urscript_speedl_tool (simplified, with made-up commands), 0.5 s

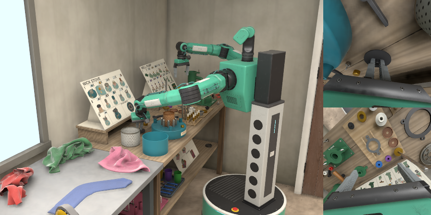R 148 527 2497, 0 100 0, -76 0 -65, 110. L -139 756 1982, -12 91 40, -96 0 -28, 13. Base. Camera 1570, 0 30 95, 100 0 0

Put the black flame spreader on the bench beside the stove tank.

right: speedl(in_tool([0.001, -0.001, 0.000, 0.00, 0.00, 0.00]), a=5)
right: rq_move(0)
left: speedl(in_tool([0.006, -0.001, 0.011, 0.00, 0.00, 0.00]), a=5)
left: rq_move(255)
set_base([0.000, 0.000, 0.000])
